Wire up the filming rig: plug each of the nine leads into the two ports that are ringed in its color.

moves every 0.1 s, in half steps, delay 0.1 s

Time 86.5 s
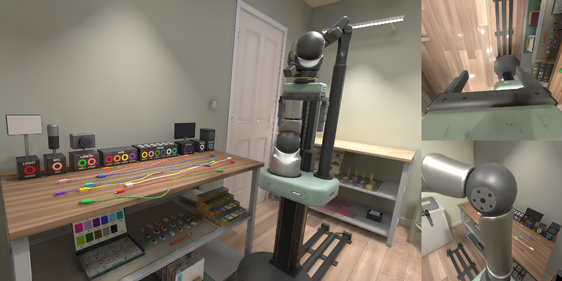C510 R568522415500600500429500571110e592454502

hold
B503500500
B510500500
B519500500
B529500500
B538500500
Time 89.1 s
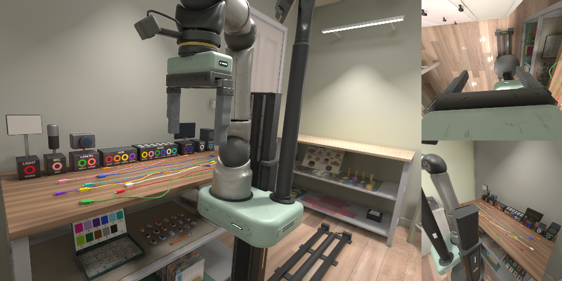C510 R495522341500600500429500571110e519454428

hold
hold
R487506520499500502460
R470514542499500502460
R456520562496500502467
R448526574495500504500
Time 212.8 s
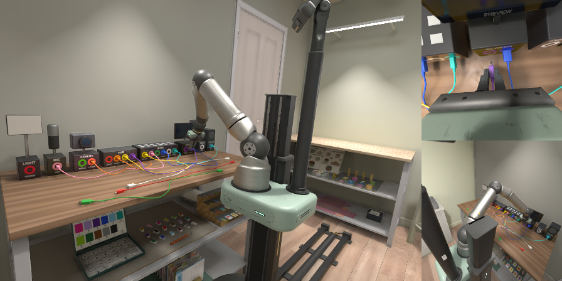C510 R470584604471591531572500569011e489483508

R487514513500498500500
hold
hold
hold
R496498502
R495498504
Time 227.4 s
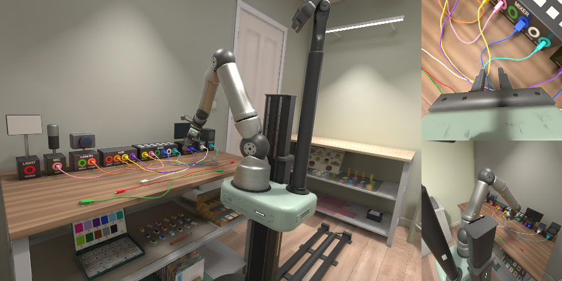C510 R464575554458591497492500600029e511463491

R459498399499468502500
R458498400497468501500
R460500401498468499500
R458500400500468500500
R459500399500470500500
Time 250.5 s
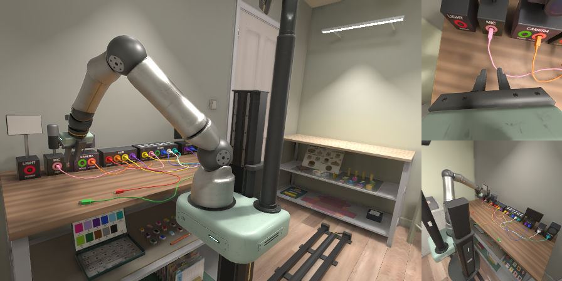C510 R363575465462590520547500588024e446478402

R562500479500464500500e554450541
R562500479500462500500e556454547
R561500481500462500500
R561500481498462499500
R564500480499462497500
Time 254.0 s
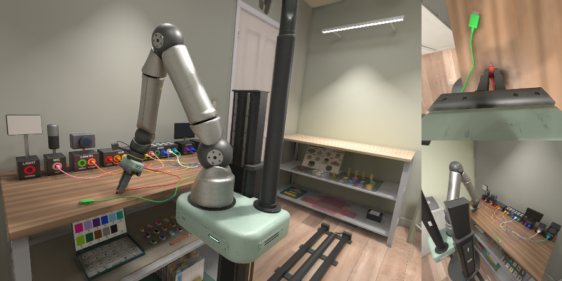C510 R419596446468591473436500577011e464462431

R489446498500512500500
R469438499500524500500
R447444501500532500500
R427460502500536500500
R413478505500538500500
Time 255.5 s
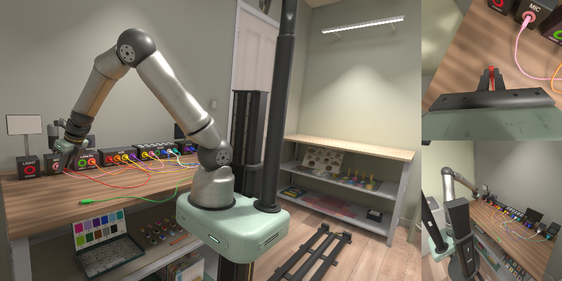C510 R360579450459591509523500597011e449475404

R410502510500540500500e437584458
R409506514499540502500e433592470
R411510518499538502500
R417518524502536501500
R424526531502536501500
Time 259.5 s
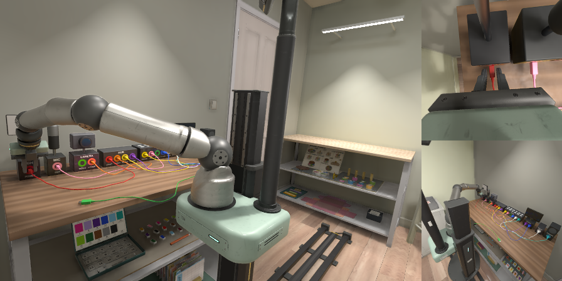C510 R321587463470591530570500571021e418519405

R522462481500494500500e519468472
R542454470500484500500
R560458463500474500508
R577468457500466500500
R586480457501464498500
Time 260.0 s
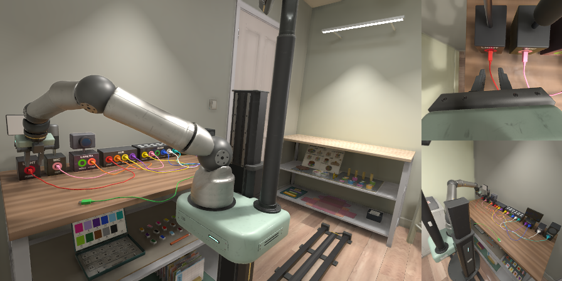C510 R332577456465590525559500581029e426506397

R589490456501462498500e573410484
R592496456500462500500
R592500456498464499500
R593498458499464497500
R590498459501462498500
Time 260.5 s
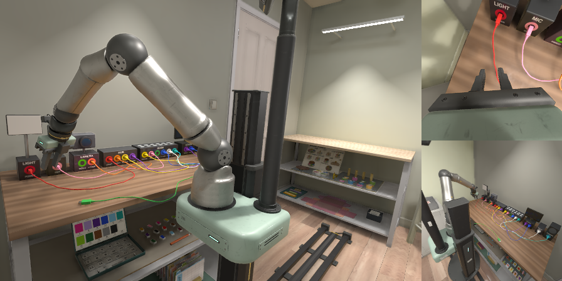C510 R356575444459590511527500596029e446480395

R591500457501462498500
R591502457499464497500e572446540
R591506457498464499500e568452543
R589514456498462499500
R587522459501462498500
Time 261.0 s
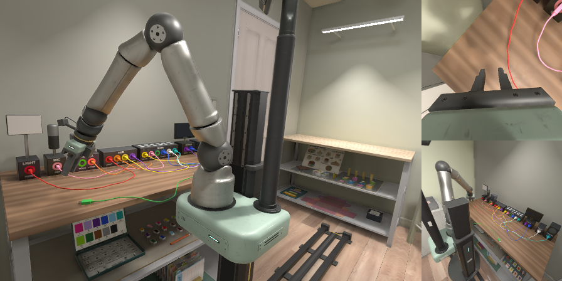C510 R382576432457590496491500600029e467463406

R578536463501464498500
R567546468498468499500
R549548477498478499500
R533540483500488500500
R517522492
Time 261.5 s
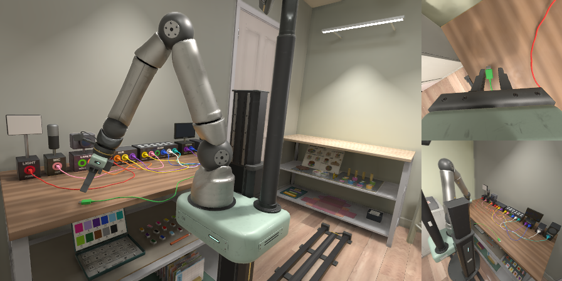C510 R399586423460591485465500594029e473459416

R506508499
hold
hold
hold
hold
R499516497500498500503
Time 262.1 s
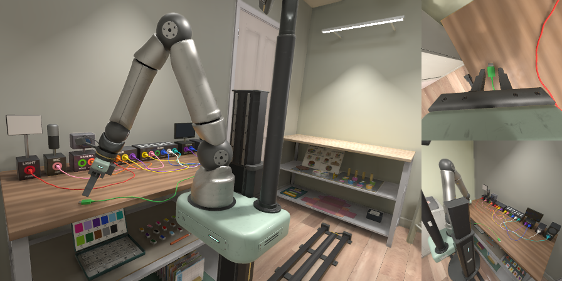C510 R401588422460591485464500593029e472459417

R501532496500496500500
R501534498
R502526501
R500516500
R500508500
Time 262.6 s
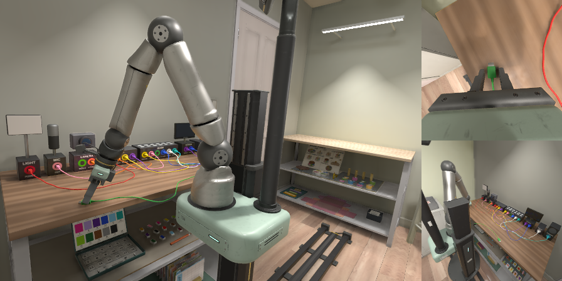C510 R401595422461591484462500593032e465462416

hold
hold
R500500500500500500468
hold
hold
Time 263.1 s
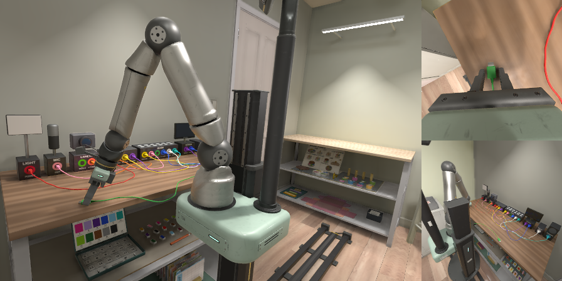C510 R401596422461591484462500593023e464463415

hold
R500496500
R500476500500502500500
R501452503500506500500
R491438521500516500500
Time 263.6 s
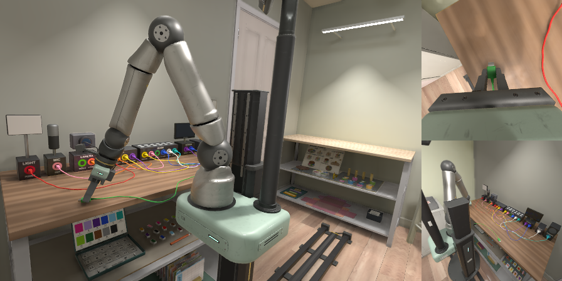C510 R401592422461591484463500593019e466462416

R478438541500528500500
R466452562500536500500
R458470578500538500500
R452484586500538500500
R453494589500538500500e453522476
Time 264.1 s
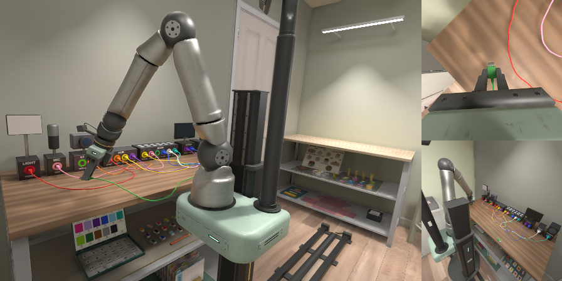C510 R393579437458591496491500600019e474458417

R453498589500538500500e445528475
R451498588502538501500
R451498588502538501500
R452498586500538500500
R452500586500538500500
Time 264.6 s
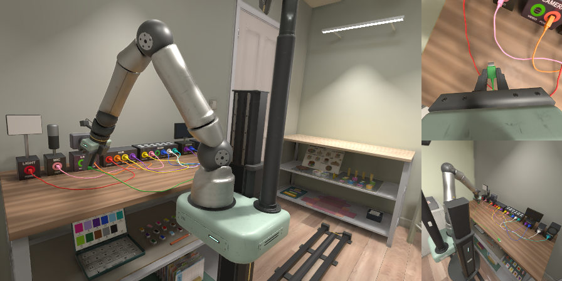C510 R380579462459591511527500596019e459466412

R451502588500538500500
R450508587502538501500
R447514583502536501500
R447522575500536500500e423578500
R450528568500534500500e427582505
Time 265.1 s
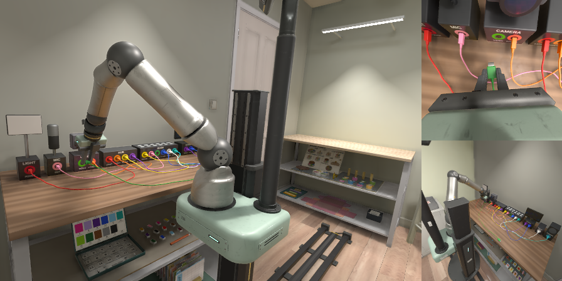C510 R366581485466591525559500581019e440482410

R457530551502522501500
R470526535502510501500
R484514516
hold
R500500500
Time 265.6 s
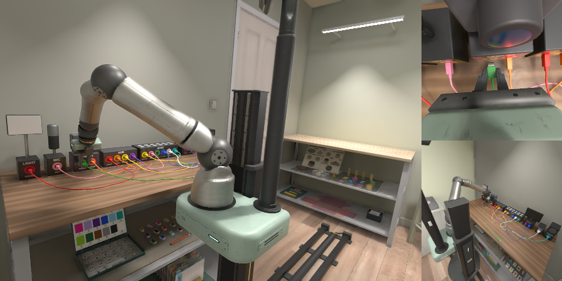C510 R357587495470591530570500571019e427497413

hold
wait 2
R497498501
R495498504
R493500507
R492500509
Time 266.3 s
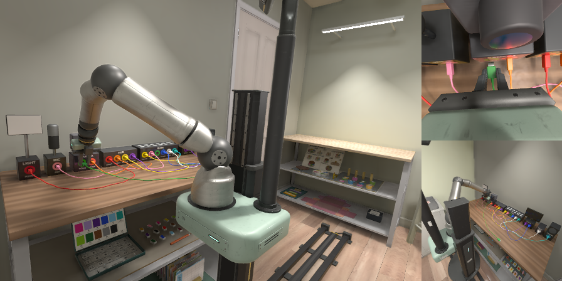C510 R357587495470591530570500571019e427497414

R488500511
R486500514
R482498517
R478500519
R479500517
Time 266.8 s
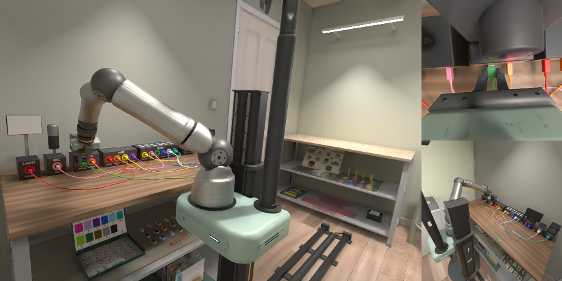C510 R355587497472592529570500571019e425499416

hold
R492500504
R501500498
R502500497502500504500
R502498497
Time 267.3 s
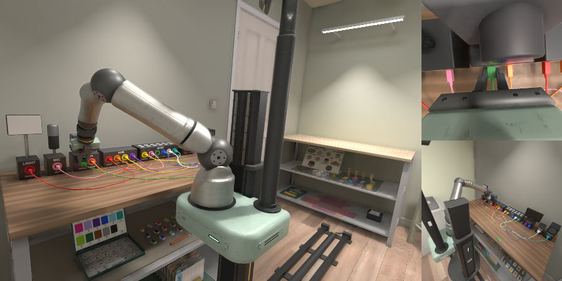C510 R354587498471591530570500571019e425499416

hold
hold
R502498497500500500510
R502498497500500500509
hold
hold
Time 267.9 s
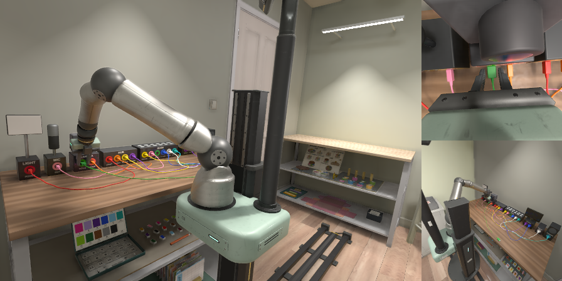C510 R355587498470590530570500571028e425498416

R507488497
R517468489500502500500
R539456488500510500500e525472469
R568456492498520499500e531468461
R587464503498528499503
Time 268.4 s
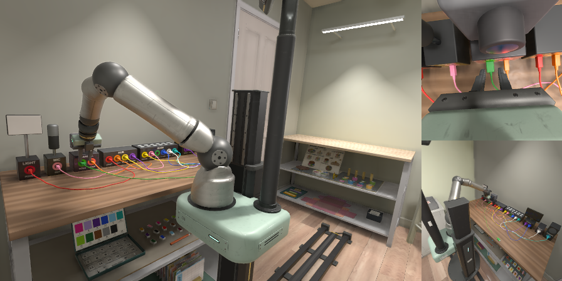C510 R359581496471590531573500569028e429494412

R599476513500530500500
R605490519500530500500
R605496522501532498500
R604500524501532498500e515490481
R604500524500532500500e512492486
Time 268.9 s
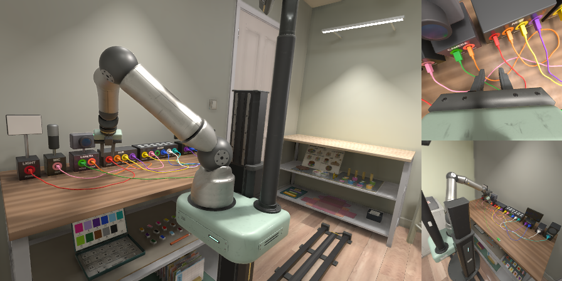C510 R386575499480591538589500546031e437486405

R603500525500532500500
R603500525499530497500
R604500524499530497500
R604500524500532500500
R604500524500532500500e501498503
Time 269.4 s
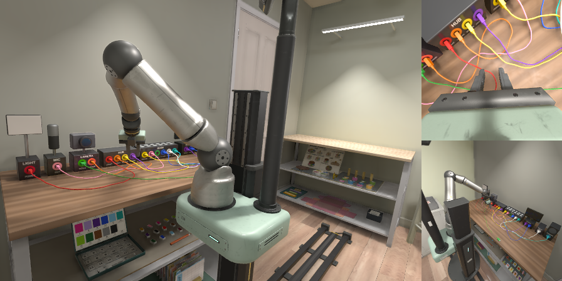C510 R414575506492591541598500518031e441482403

R604498524501530498500
R604498524501530498500
R603500525500532500500
R603500525500532500500
R604500524499530497500e488502533
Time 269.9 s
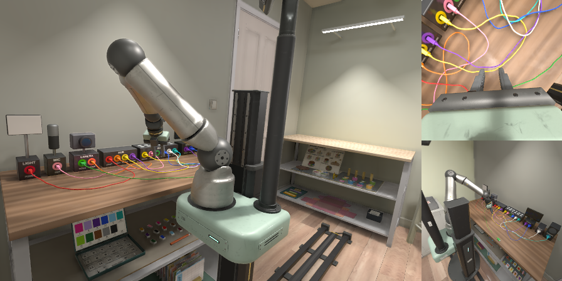C510 R443575512504591542599501489031e442480407

R604500524499530497500e487504537
R603500523500532500500e491500547
R604498524500532500500e493498553
R604498524500530500500e495500559
R603500525500530500500e497502565
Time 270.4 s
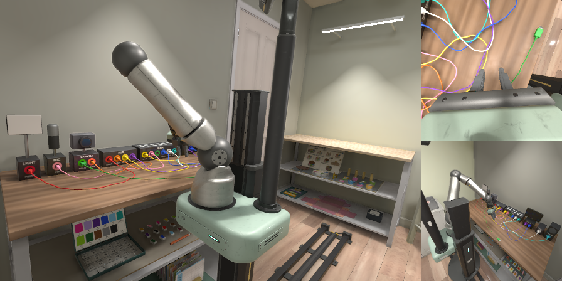C510 R472575519517591539592500460031e440480419

R604502524501530498500
R602508524501532498500
R601518522500532500500
R595532523500530500500
R586544519500528500500
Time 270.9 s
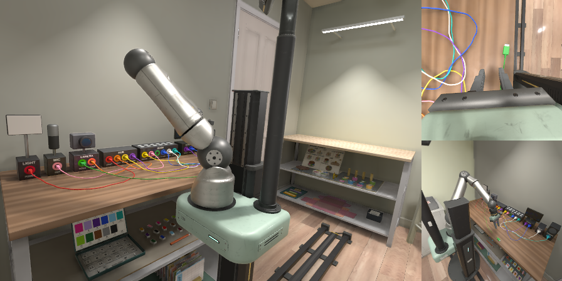C510 R500577525527591532576500435031e441480440

R568550514498522499500
R547546509499514497500e512516565
R526532505501506498500e509510540
hold
R501502498
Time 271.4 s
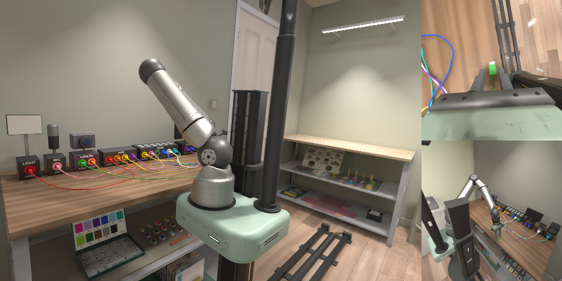C510 R517588529533591527564500423031e445483461

hold
R500500500
hold
R500502500500500500497
R501512503500502500500
R501524506
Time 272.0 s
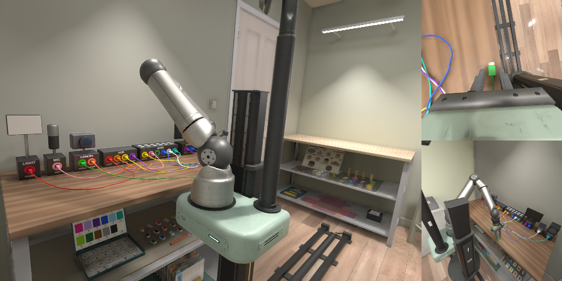C510 R517589529533591527564500423028e445483461

R501528503
R500524500
R500516500
hold
R500502500
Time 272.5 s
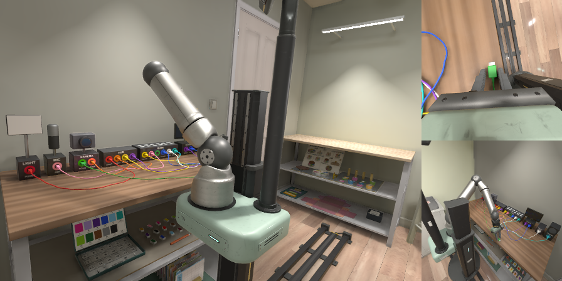C510 R517595529533591527563500422028e447484465

R500500500500500500472
R500500500
hold
hold
R500496500
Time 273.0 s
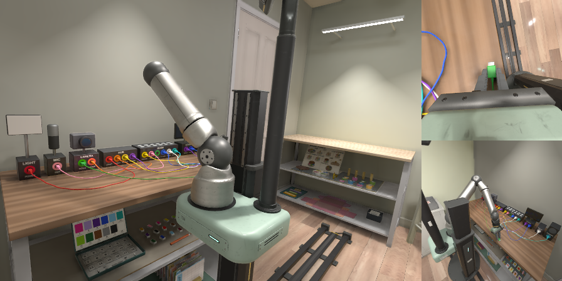C510 R517595529533591527563500422019e447484466

R500478500
R498458499500496500500
R487446501500484500500
R473446508500472500500
R456454516500466500500
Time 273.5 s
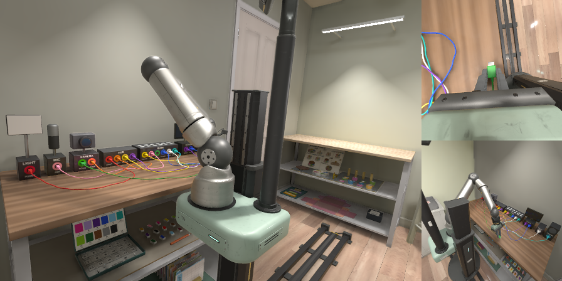C510 R515586530531591529569500428019e447481459

R442466522500464500500e511474459
R434478523500464500500e509480468
R430488526500464500500e516480477
R430494526500464500500e522482486
R427498526499464502500e522482493
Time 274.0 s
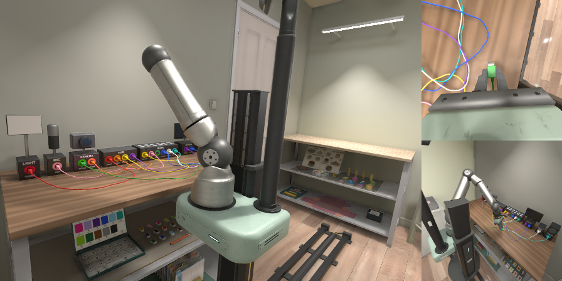C510 R498579536519591538589499455019e451474449

R427498526501464503500e522484500
R429498527502462501500e522486503
R430500526500464500500e522490507
R430498526500464500500e519492511
R430498526500464500500e516494513
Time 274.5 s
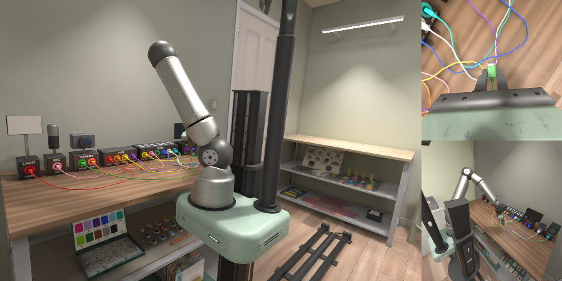C510 R479578543505591542599500488019e456470449

R427498526500464500500e513496516
R429498527501464503500e511500519
R430498526501464503500e507502522
R430500526500462500500
R429502527500462500500
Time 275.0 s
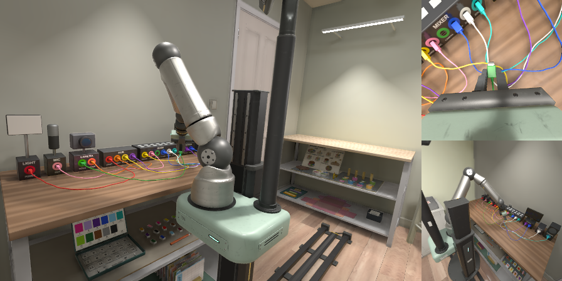C510 R459578550490591541597500523019e459470454

R431504528500464500500
R432504529500464500500
R433510532499464502500
R436514534501464503500
R441522535502466501500
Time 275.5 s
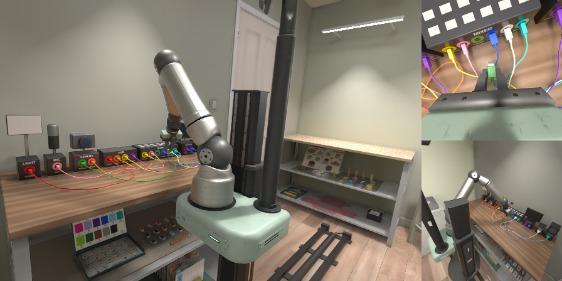C510 R440580559477591535583500555019e458474463

R448526535500468500500
R460526531500478500500
R472522524502490501500
R484512513
hold
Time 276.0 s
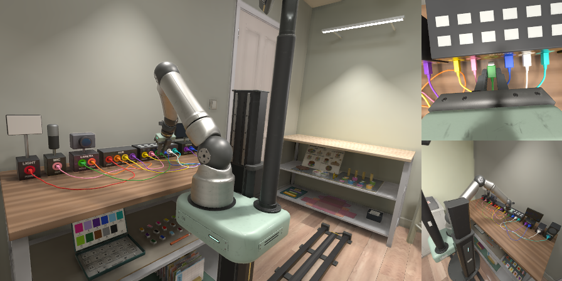C510 R429586567470591530570500571019e455483474

R502500501
hold
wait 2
R497500501
R495498504
R493498507
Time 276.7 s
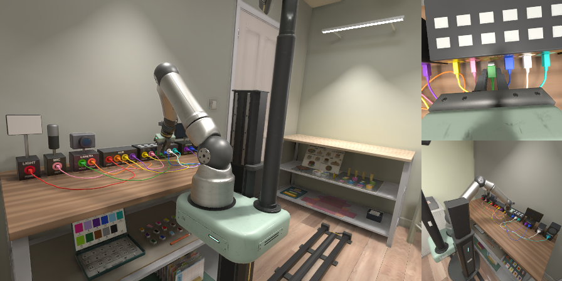C510 R429586567470591530570500571019e455484474

R492500509
R488500511
R484500513
R481500518
R478500522
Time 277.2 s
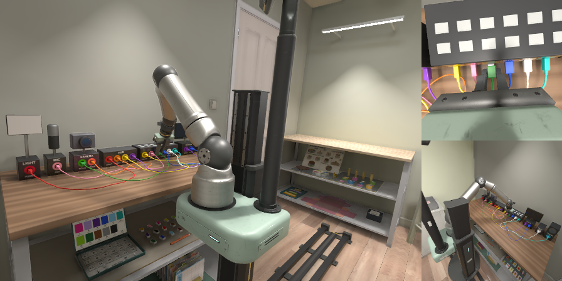C510 R427586569471591529571500571019e453486475

R479500520
hold
R491500506e498500496
R498500499
R499500497
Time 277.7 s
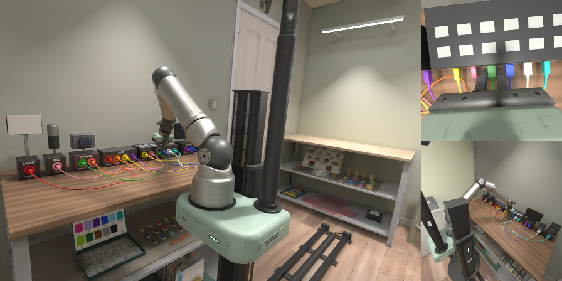C510 R426586570471591528570500571019e452487476

hold
hold
R499500497497498501510
hold
R501498498500500500500
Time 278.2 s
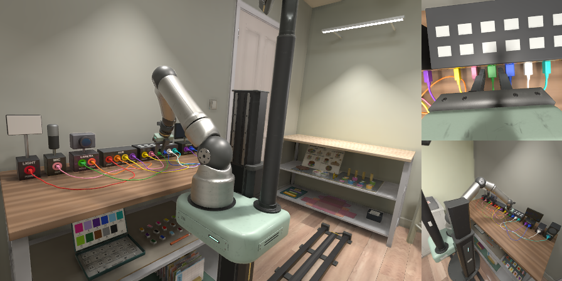C510 R426586570470591529570501571029e453486476

hold
R505488496
R512470489
R525450476
R540438462
